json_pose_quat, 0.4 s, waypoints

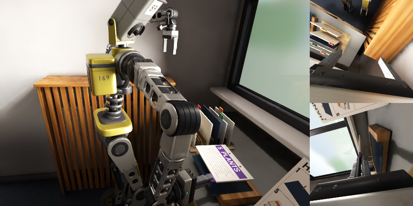R 207 -499 100, 100 -3 0, 0 0 -100, 5. L 374 150 467, 0 0 -100, 0 100 0, 110. Base. Camera -180 -840 590, 39 83 -39, 91 -41 4
{"right": {"position": [0.207, -0.499, 0.100], "rotation": [0.491, -0.494, 0.508, -0.507], "gripper": 0.005}, "left": {"position": [0.374, 0.150, 0.467], "rotation": [0.000, -0.001, 1.000, 0.000], "gripper": 0.110}, "base": [0.000, 0.000, 0.000]}

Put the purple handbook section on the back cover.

{"right": {"position": [0.209, -0.498, 0.097], "rotation": [0.493, -0.493, 0.506, -0.508], "gripper": 0.000}}
